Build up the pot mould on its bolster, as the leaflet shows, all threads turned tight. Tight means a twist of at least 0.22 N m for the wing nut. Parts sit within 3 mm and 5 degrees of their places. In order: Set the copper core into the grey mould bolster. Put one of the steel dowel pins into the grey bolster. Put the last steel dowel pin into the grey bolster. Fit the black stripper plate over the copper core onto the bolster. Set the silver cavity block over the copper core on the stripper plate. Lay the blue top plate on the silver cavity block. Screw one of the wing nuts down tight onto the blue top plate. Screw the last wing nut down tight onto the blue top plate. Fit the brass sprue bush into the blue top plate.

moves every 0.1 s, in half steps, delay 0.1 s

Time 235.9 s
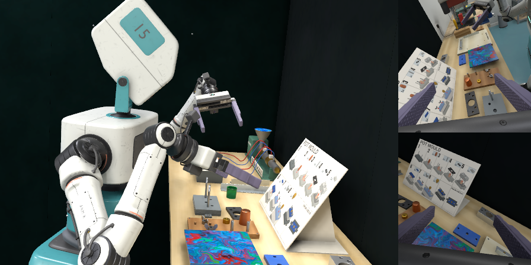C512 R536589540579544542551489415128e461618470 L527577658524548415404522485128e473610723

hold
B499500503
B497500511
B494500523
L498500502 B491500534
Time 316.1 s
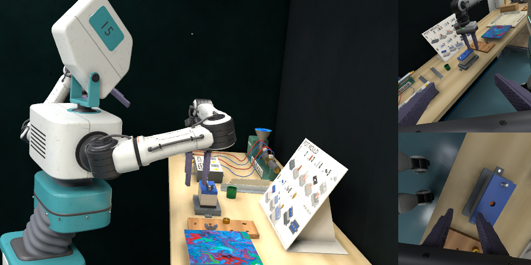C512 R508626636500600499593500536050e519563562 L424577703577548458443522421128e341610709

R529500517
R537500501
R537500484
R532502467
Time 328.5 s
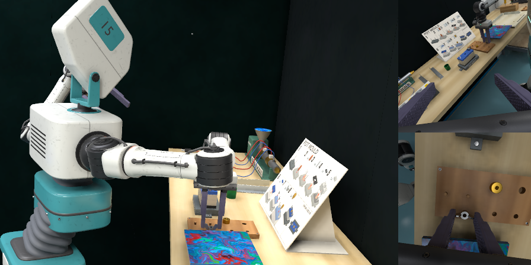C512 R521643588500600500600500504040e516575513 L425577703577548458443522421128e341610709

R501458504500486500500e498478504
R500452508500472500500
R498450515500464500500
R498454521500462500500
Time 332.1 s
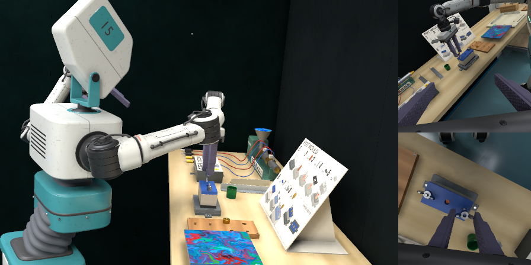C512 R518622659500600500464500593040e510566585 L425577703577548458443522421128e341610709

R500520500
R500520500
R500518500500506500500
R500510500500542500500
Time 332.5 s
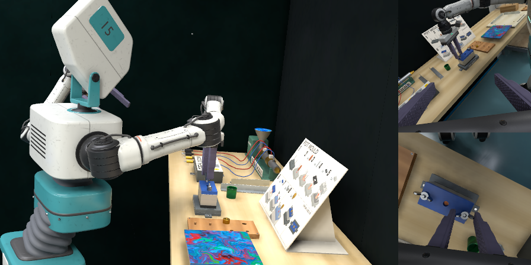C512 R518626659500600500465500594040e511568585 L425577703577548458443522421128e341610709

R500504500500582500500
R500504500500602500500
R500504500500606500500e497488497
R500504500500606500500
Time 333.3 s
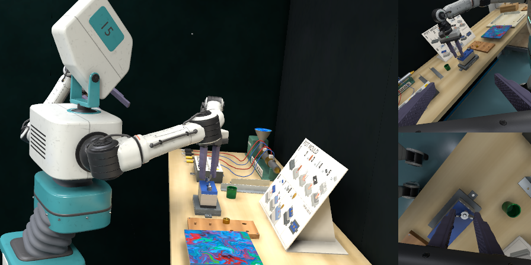C512 R518626659500600500589500546040e510565585 L425577703577548458443522421128e341610709

hold
R500504500500504500500
hold
R500504500500500500510
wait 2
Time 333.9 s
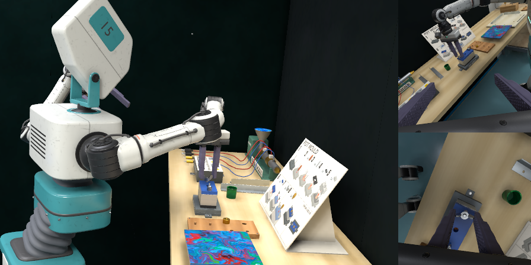C512 R518626659500600500593500537040e510565585 L425577703577548458443522421128e341610709

hold
hold
hold
R501498499
R506496489
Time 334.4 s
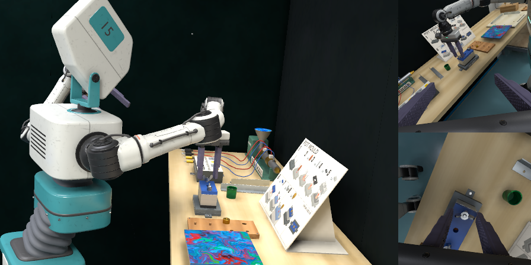C512 R518626659500600500593500537050e511565584 L425577703577548458443522421128e341610709

R515494478500502500500
R523496481
R526498495
R508500520
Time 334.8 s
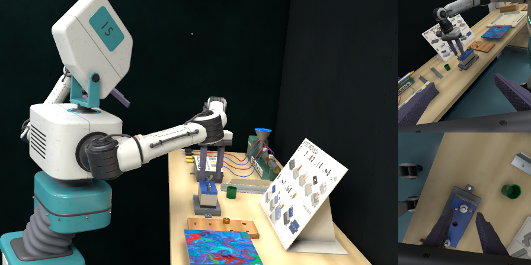C512 R522625656500600500593500536050e512565582 L425577703577548458443522421128e341610709

R484500542
R481500550
R494502549
R511502536
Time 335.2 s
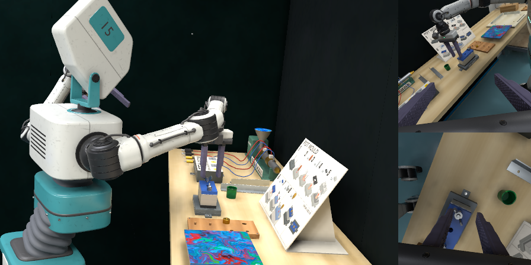C512 R520625664500600500593501536050e506566592 L425577703577548458443522421128e341610709

R525500524
R532500508
R537500493
R535500476
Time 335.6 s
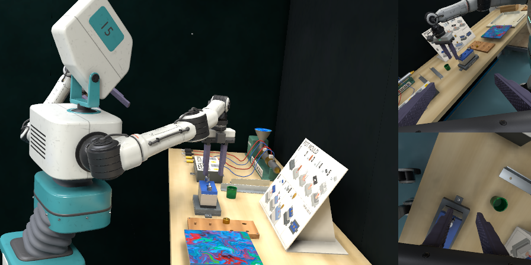C512 R525625668499600500593501536050e502568597 L424577703577548458443522421128e341610709

R528500463
R516500455
R503500453
R486500464
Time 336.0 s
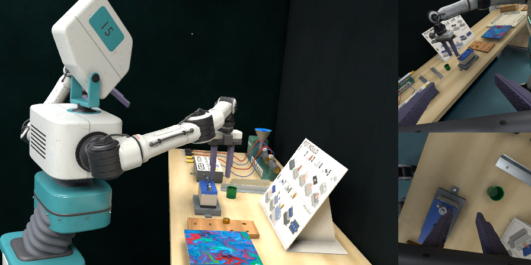C512 R530626660500600500593500536050e510567587 L425577703577548458443522421128e341610709

R473500476
R468500492
R463500507
R465500524
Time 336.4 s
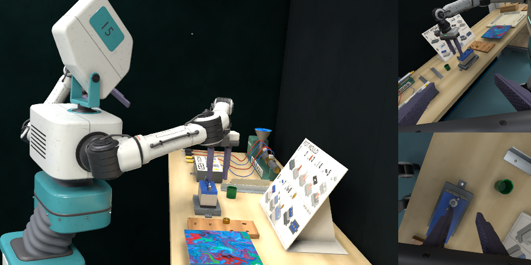C512 R525626656501600500593499536049e512566583 L425577703577548458443522421128e341610709

R472500537
R483502546
R495502548
R513500537
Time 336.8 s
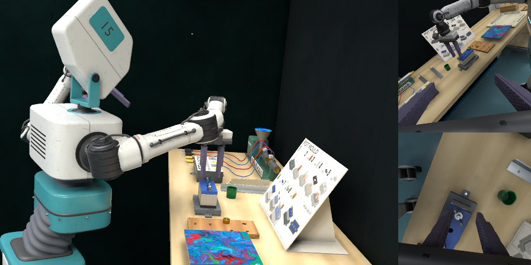C512 R520626664500600499593500536050e506567592 L425577703577548458443522421128e341610709

R525500524
R534500507501500499500
R539500492
R535500476
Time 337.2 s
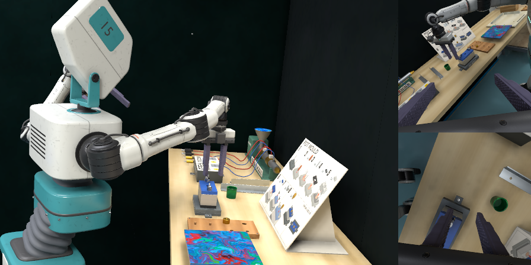C512 R525626668500600500593500536050e502568597 L424577703577548458443522421128e341610709

R527502464
R516500455
R503500453
R486500464
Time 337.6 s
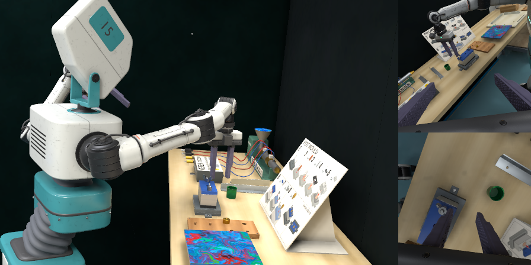C512 R530626660500600500593500536050e510567587 L425577703577548458443522421128e341610709

R473500476
R465500492
R463500507
R465500524
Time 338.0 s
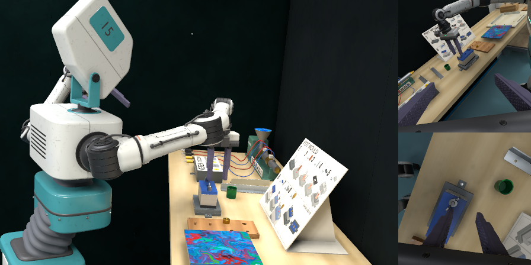C512 R525626656501600500593499536049e512566583 L425577703577548458443522421128e341610709

R472500537
R484500545
R497500547
R514502536
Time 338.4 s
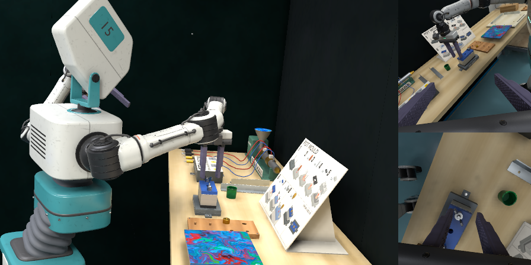C512 R520626664500600499593500536050e506567592 L425577703577548458443522421128e341610709

R526502525
R534500507
R537500493
R535500476
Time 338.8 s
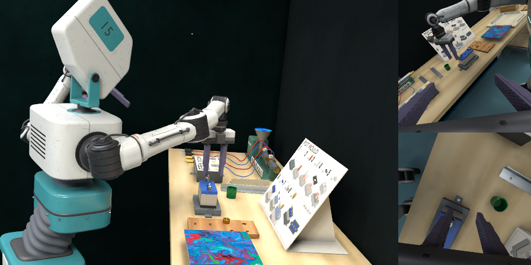C512 R525626668500600500593500536050e502568597 L424577703577548458443522421128e341610709

R527502461
R516500455
R503500453
R484500465
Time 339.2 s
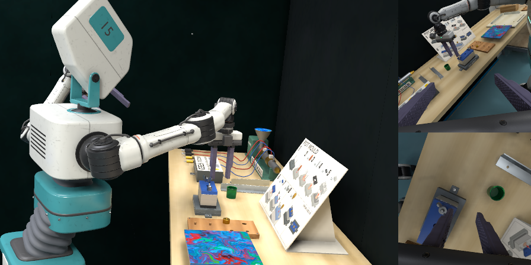C512 R530626660500600500593500536050e510567586 L425577703577548458443522421128e341610709

R473500476
R466500493
R463500507
R465500524
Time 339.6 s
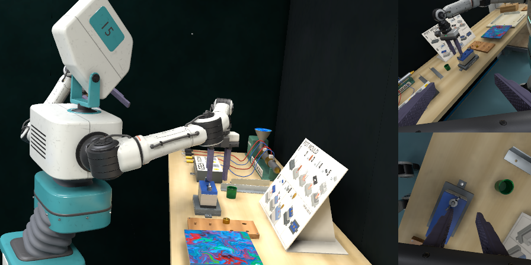C512 R525626656501600500593499536049e512566583 L425577703577548458443522421128e341610709

R472500537
R484500545
R498500545
R514500536
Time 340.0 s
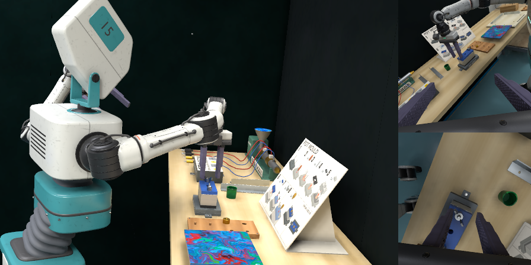C512 R520626664500600500593500536050e506567592 L425577703577548458443522421128e341610709

R526500525
R534502507
R534502490
R523502490
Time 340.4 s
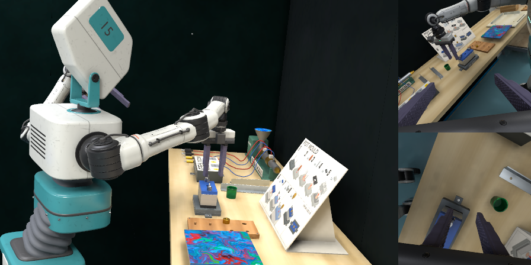C512 R526626667500600500593500536050e503568596 L424577703577548458443522421128e341610709

R507500496
R484500504
R466500507
R454500494
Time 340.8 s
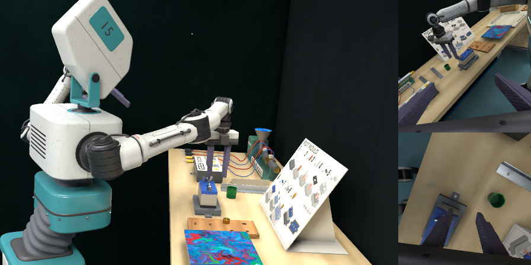C512 R525627667500600500593500536050e504568595 L425577703577548458443522421128e341610709

R451498474e530482456
R473498459
R497500459
R504502475
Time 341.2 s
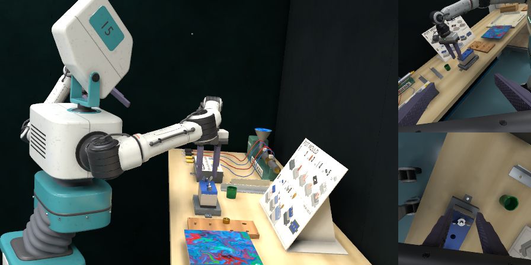C512 R518626660501600500593499536050e510565585 L425577703577548458443522421128e341610709

hold
hold
hold
R500502500500498500500
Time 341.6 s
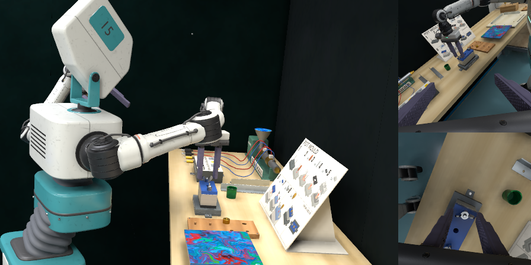C512 R518626659500600500593500536050e511565584 L425577703577548458443522421128e341610709

R500502500500496500500
R501502501500496500460
R501500501500498500460
R500500500500500500460
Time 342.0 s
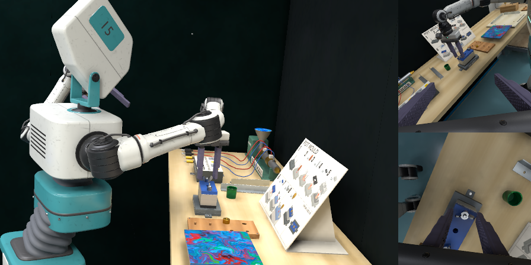C512 R518627659500600500592500538050e511566585 L425577703577548458443522421128e341610709

hold
hold
hold
hold
R500500500500500500490
